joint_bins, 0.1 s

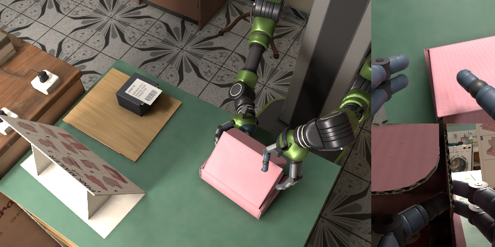R joints -22 -10 83 127 -33 -43, 556 -12 900, 99 14 7, 14 -99 0, 0, tips 0 10 140, 12 25 146, -12 25 145. L joints 4 10 114 43 -104 80, 585 180 997, 49 -2 -87, -21 -97 -10, 50, tips 0 34 145, 12 -33 147, -12 -33 146. Torso joints 658. Base. Camera 1076 354 1989, -38 -40 -83, -68 73 -4

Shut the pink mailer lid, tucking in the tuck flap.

128 128 128 128 128 128 0 128 128 128 128 128 128 128 128 128 126 130 125 128 127 131 101 128 128 128 128 128 128 128 128 128 128 128 128 128
